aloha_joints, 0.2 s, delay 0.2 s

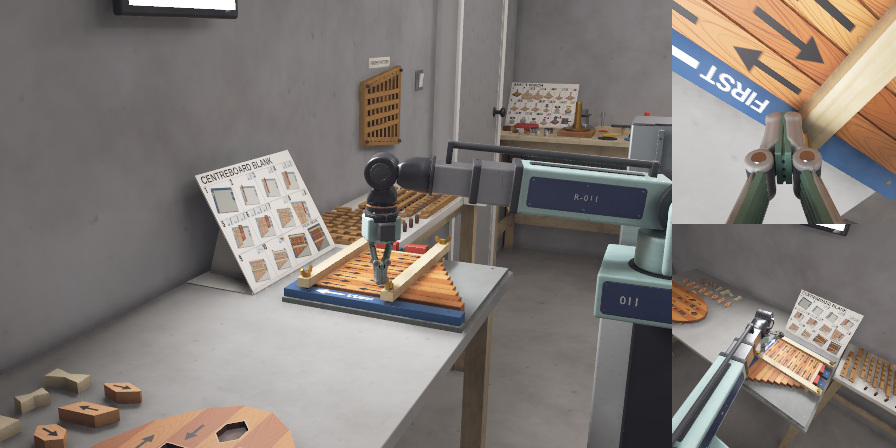R joints 75 94 58 58 0 -94 67, 197 -557 940, 1 0 -100, -61 79 -1, 0. Torso joints 634. Base. Camera 1554 -31 1440, -88 -41 -26, -42 91 0
[1.315, 1.648, 0.058, 0.058, 0.006, -1.643, 1.165, 0.00, 0.634, 0.000, 0.000, 0.000]

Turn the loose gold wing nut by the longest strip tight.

[1.301, 1.654, 0.036, 0.036, 0.001, -1.649, 1.178, 0.00, 0.634, 0.000, 0.000, 0.000]
